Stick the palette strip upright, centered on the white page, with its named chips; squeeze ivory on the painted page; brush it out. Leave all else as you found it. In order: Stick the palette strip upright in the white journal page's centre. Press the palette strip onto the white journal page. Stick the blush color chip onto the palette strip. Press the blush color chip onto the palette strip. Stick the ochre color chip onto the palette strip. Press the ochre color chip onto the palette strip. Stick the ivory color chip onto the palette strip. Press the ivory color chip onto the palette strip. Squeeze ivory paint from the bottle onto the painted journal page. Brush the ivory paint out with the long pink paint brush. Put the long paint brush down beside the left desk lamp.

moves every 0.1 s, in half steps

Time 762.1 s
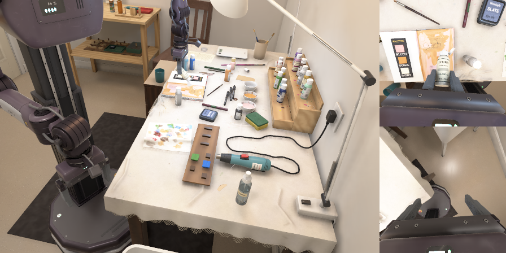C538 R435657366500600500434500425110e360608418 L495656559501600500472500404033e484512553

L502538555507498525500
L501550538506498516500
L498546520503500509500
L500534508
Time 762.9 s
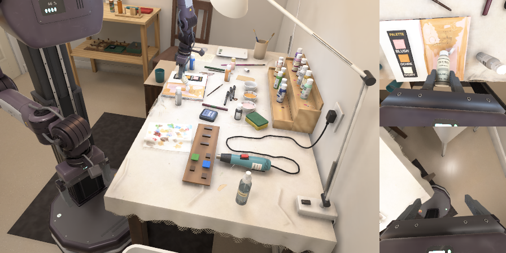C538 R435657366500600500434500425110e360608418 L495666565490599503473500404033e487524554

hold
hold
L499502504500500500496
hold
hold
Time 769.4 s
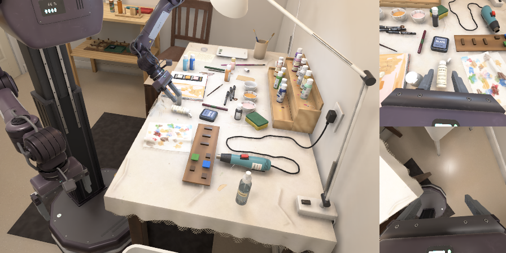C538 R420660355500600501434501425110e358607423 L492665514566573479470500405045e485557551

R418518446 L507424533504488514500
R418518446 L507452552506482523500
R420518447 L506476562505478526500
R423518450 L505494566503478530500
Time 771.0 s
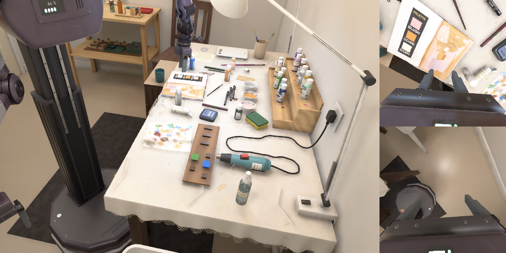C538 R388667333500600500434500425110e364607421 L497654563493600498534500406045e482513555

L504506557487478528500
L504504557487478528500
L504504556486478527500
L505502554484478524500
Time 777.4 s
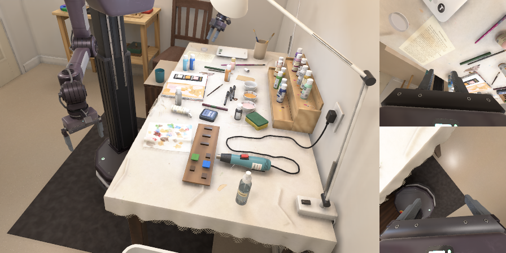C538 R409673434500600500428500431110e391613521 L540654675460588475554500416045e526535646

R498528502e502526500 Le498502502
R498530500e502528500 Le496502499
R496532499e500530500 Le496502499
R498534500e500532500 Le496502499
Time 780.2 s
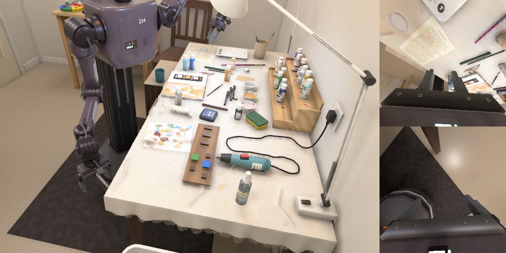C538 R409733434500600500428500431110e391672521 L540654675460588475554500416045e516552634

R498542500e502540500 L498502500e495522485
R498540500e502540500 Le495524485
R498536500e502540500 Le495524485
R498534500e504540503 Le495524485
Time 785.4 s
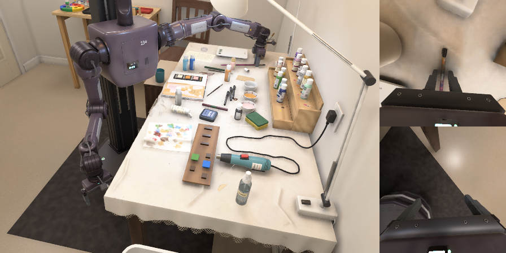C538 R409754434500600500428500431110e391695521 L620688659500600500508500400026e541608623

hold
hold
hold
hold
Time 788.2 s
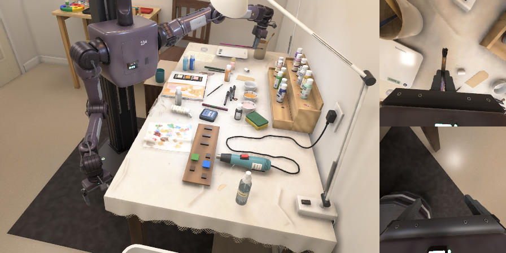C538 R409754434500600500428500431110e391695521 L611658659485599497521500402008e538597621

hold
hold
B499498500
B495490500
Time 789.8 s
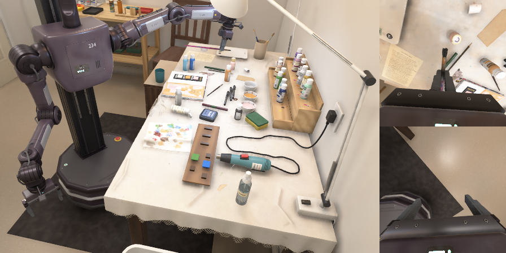C538 R354755419500600500428500430110e337695506 L556658644485599497521500402008e484597606

hold
hold
hold
hold
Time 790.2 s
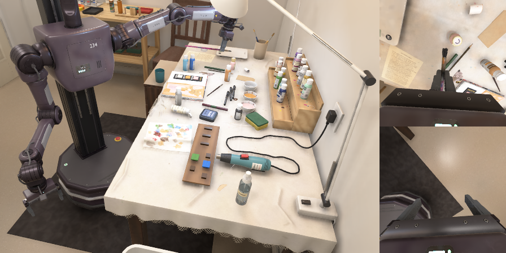C538 R355754419500600500428500430110e337695506 L557659644484599497521500402008e484597606

hold
hold
hold
L488500487500494502500
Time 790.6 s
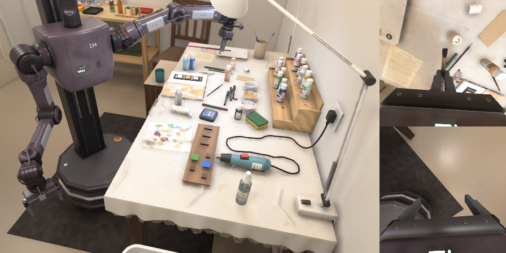C538 R355754419500600500428500431110e337695506 L557658644485599497521500402008e484597606

L480500471499488506500
L468498450496482511500
L459500434495476515500
L455502425494472517500
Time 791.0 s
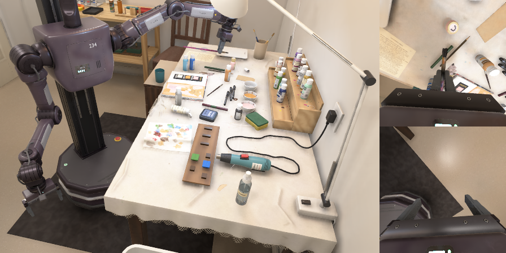C538 R355754419500600500428500431110e337695506 L551658634478597492534500406008e482589602

L453502421492470519500
L452500420490468518500
L453500421488470516500
L453500421488470516500
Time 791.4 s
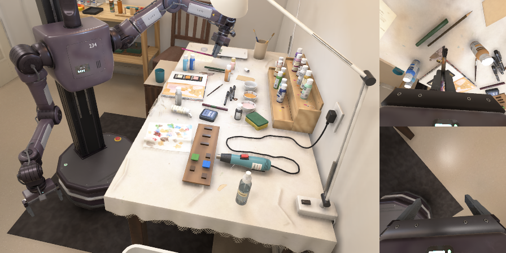C538 R355754419500600500428500431110e337695506 L541659617469593479555500417008e478581600

L454500419488470516500
L456500419486470516500
L458500419485470513500
L458502419485468513500
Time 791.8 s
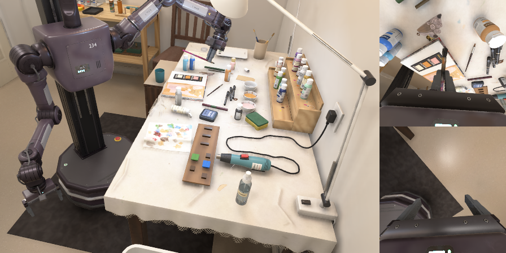C538 R355754419500600500428500431110e337695506 L532659599465586463573500432008e472576605

L458500419485468513500
L459500422483470511500
L461500424484472509500
L462500429484474509500
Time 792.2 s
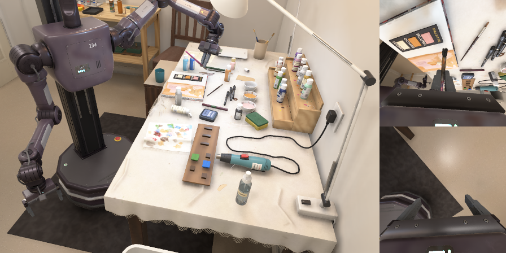C538 R355754419500600500428500430110e337695506 L523659581469578445587500451008e464581622

L466500431484474507500e459556575
L467500432485474505500e454548564
L466498431485474505500e453544556
L466500429483472504500e453542547
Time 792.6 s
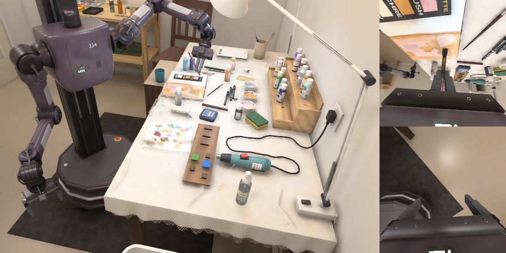C538 R355754419500600500428500431110e337695506 L516659566478570432595500469008e455593637

L465504425481470504500e454548543
L465508423481470504500
L467512425481470502500
L471520436484474501500
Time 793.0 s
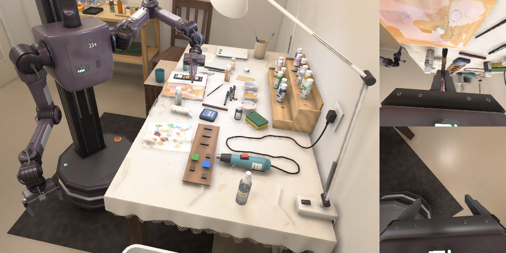C538 R355754419500600500428500431110e337695506 L509661549493559419600500491008e446603645

L480534461490484500500
L491542486496492499500
L498534502498498500500
L498524510
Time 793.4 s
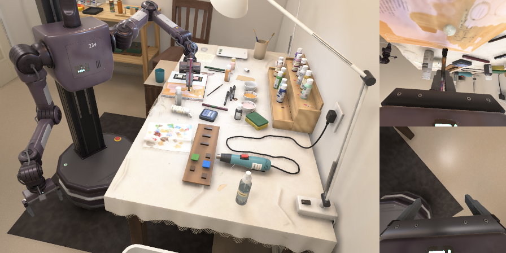C538 R355754419500600500428500431110e337695506 L506669544499554416600500499008e445606646

L497518514
L498512512
L498506508
hold
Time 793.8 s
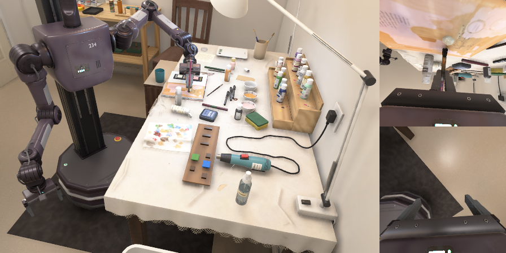C538 R355754419500600500428500431110e337695506 L506671546499554416600500499008e445605646

hold
hold
hold
hold
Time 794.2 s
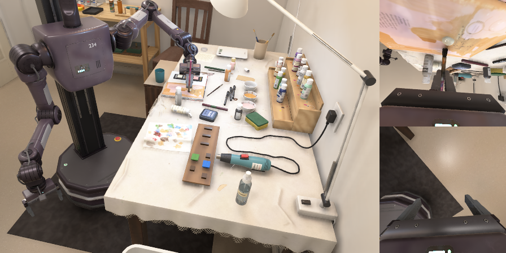C538 R355754419500600500428500431110e337695506 L506671546499554416600500499008e445605646

L500500500
hold
hold
hold
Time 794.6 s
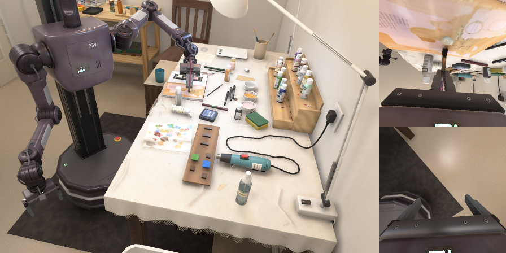C538 R355754419500600500428500431110e337695506 L507671546499554416600500499008e445605646

hold
hold
L498502508
L498504518
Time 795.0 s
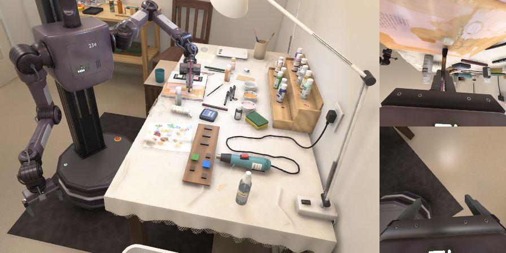C538 R355754419500600500428500431110e337695506 L507671547499554416600500499008e445605646

L498502528
L498502536
L500502539
L500502539
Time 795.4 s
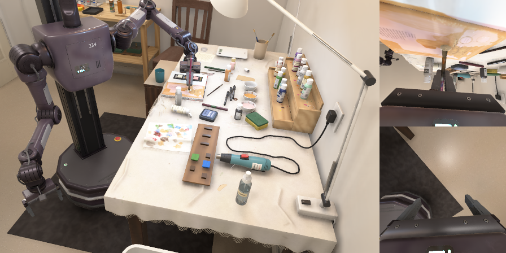C538 R355754419500600500428500431110e337695506 L507671554499554416600500499008e442603647

L500502539
L498502538
L498496536
L500492531
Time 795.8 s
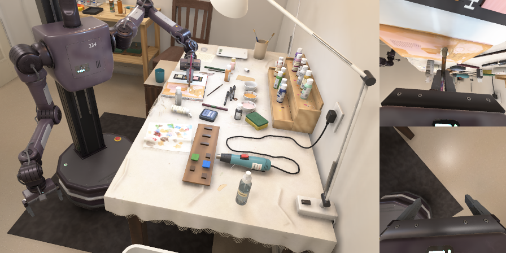C538 R355754419500600500428500431110e337695506 L507671562499554416600500499008e438601647

L500488498
L501488457
L503494427
L506500415
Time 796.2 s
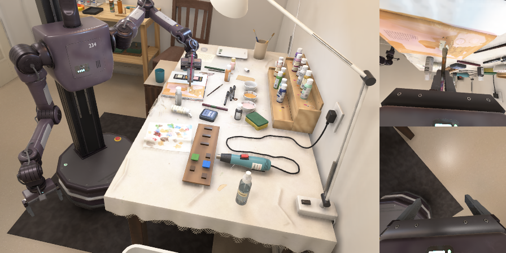C538 R355754419500600500428500431110e337695506 L508669555499555416600500499008e441603647

L504504425
L501508445
L501510478
L498512508
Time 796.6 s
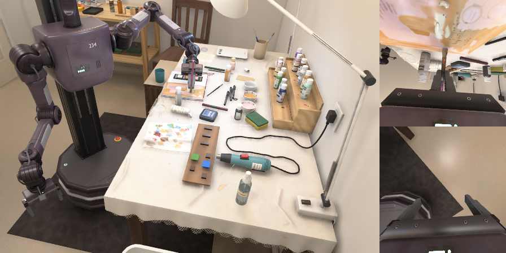C538 R355754419500600500428500431110e337695506 L509671543499555416600500499008e449606645

L498508528
L499504535
L498502536
L498502538
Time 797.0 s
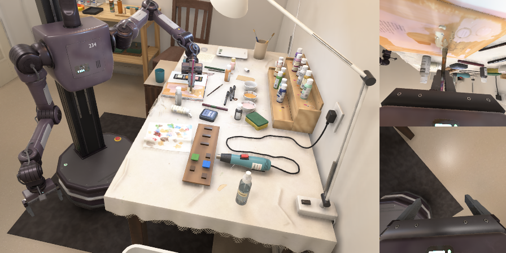C538 R354754419500600500428500431110e337695506 L509671550499554416600500499008e445604646

L498502538
L498502538
L498502536
L498502536
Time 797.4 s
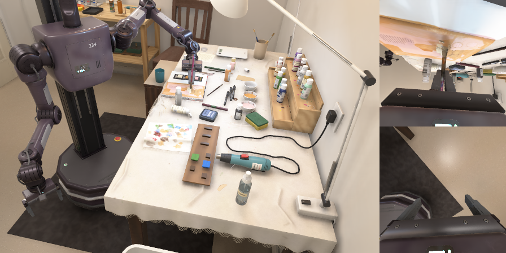C538 R355754419500600500428500431110e337695506 L509671558499554416600500499008e441602647

L498496536
L497492532
L493488496
L488488459
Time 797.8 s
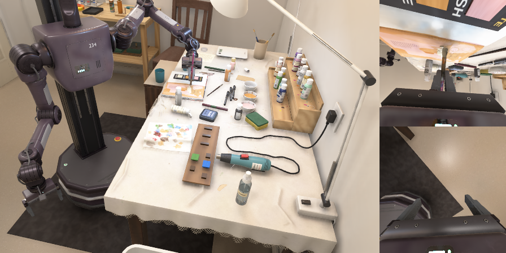C538 R355754419500600500428500430110e337695506 L509670563499554416600500499008e439601647

L485494427
L483500415e527526500
L484504423
L485508444
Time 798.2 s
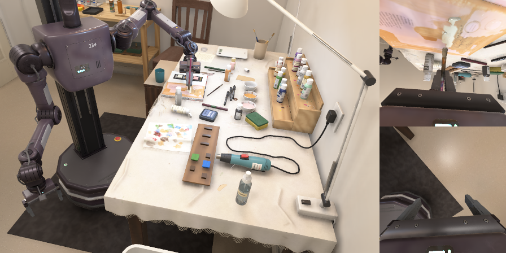C538 R355754419500600500428500431110e337695506 L506669546499555416600500499008e444605646

L490512478
L496512509
L498508528
L499504535
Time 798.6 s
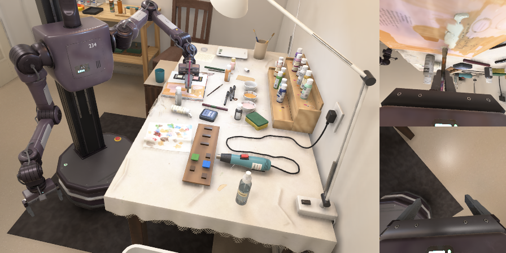C538 R355754419500600500428500430110e337695506 L505671546499554416600500499008e444605646

L498502538
L498502538
L498502538
L498502538
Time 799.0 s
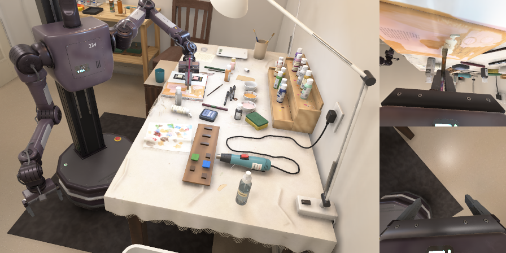C538 R355754419500600500428500431110e337695506 L505671554499554416600500499008e440603647

L498502538
L498502536
L498502536
L499502535
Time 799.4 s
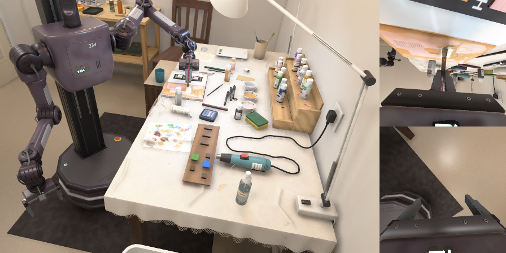C538 R355754419500600500428500431110e337695506 L505671562499554416600500499008e437601648

L497502522
hold
hold
hold
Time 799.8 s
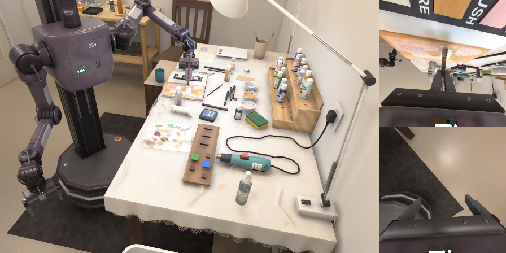C538 R355754419500600500428500431110e337695506 L505671565499554416600500499008e436600648

hold
hold
hold
L495492476
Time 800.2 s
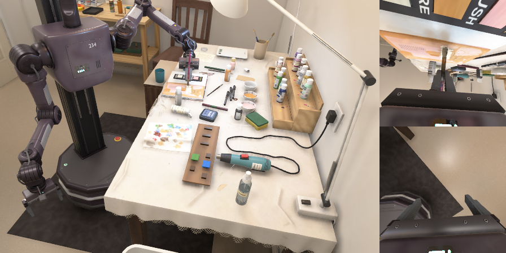C538 R355754419500600500428500430110e337695506 L505671565499554416600500499008e436600648

L492484449
L487486426
L485496415
L488506424
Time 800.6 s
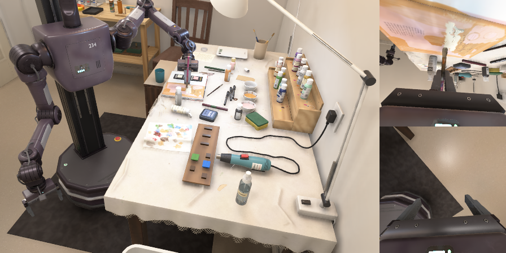C538 R355754419500600500428500431110e337695506 L503669550499555416600500499008e440603647

L492510443
L492510478
L496510509
L498508528
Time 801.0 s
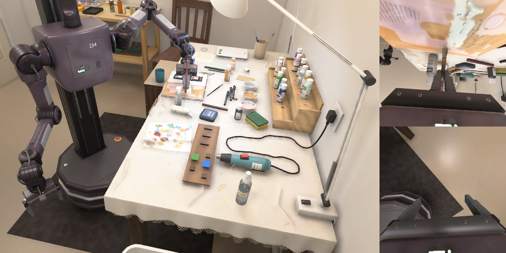C538 R355754419500600500428500430110e337695506 L502671544499554416600500499008e443604646

L499504535
L498504538
L498504538
L498504540
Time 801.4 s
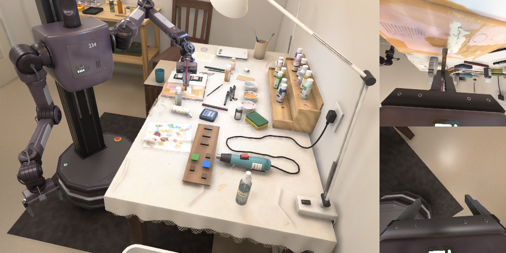C538 R354754419500600500428500431110e337695506 L502671552499554416600500499008e439602647

L500504541
L500504541
L498504538
L498498538
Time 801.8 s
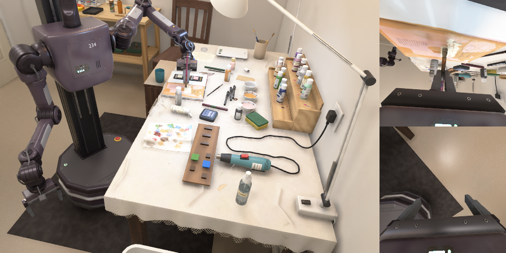C538 R354754419500600500428500431110e337695506 L502671560499554416600500499008e435600648

L497492532
L494488499
L492490460
L489494428
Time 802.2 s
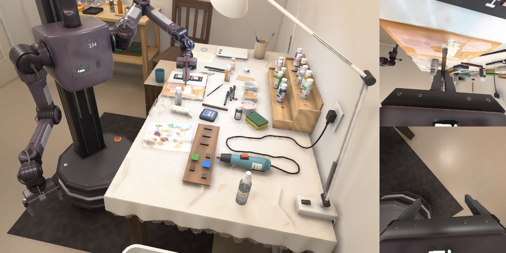C538 R355754419500600500428500430110e337695506 L502669560499554416600500499008e434599648

L487500416
L487506426
L489510445
L492510478
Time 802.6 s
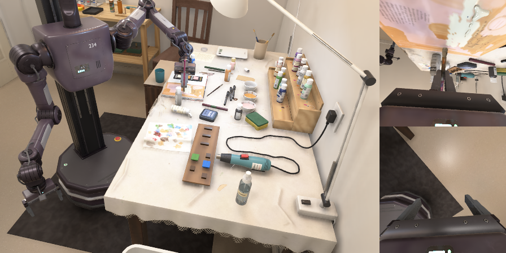C538 R355754419500600500428500431110e337695506 L499670544499555416600500499008e442603647

L496512507
L498508528
L497504534
L498504538
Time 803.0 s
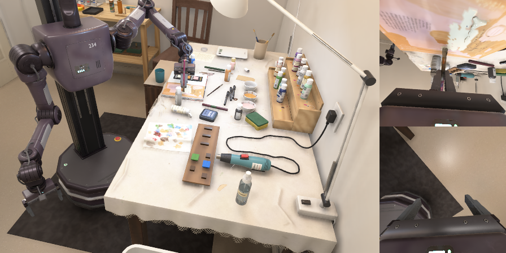C538 R354754419500600500428500431110e337695506 L499671547499554416600500499008e440602647

L500504541e476496505
L500504541
L498504540
L498504540
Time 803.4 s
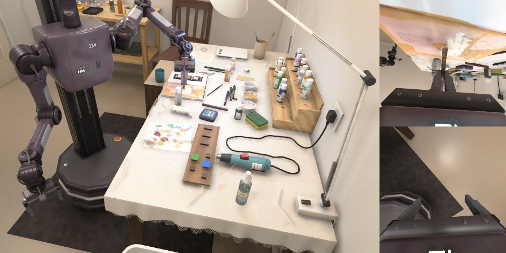C538 R354754419500600500428500431110e337696506 L499671556499554416600500499008e435601648

L500504541
L500498541
L497494532
L495488497
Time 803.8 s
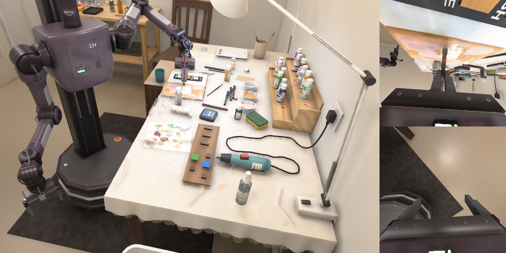C538 R355754419500600500428500430110e337696506 L499671564499554416600500499008e431598648

L492488460
L488494430
L487500417
L488504424
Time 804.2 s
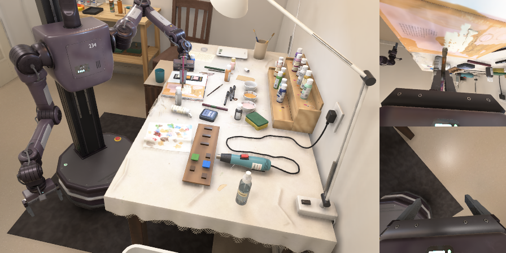C538 R355754419500600500428500431110e337696506 L498669550499555416600500499008e436601648

L490510443
L492512478
L494512509
L496508528
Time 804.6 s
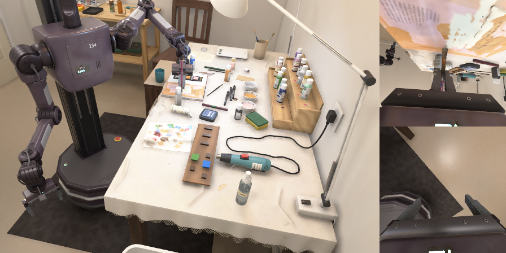C538 R355754419500600500428500430110e337696506 L496671544499554416600500499008e439603647

L499504535
L500504539
L500504541
L498504540
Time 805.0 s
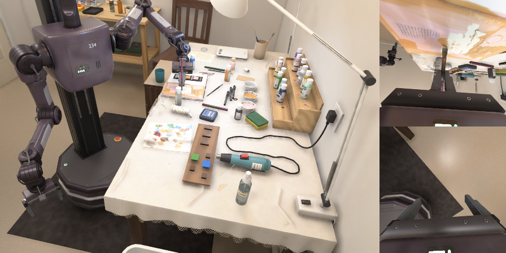C538 R354754419500600500428500431110e337696506 L496671552499554416600500499008e435600648

L498504540
L500504541
L500504541
L500504541
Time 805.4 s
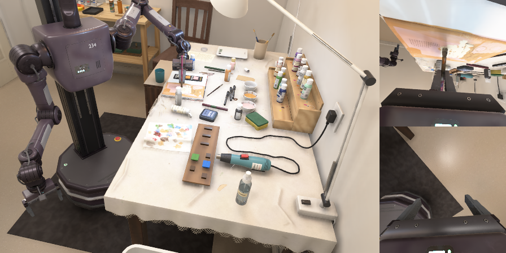C538 R354754419500600500428500431110e337696506 L496671560499554416600500499008e431598648

L498504536
L499504524
hold
hold
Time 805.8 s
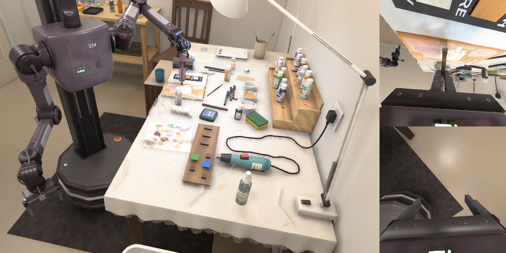C538 R354754419500600500428500431110e337696506 L496671565499554416600500499008e429597648

L498504502
hold
hold
hold
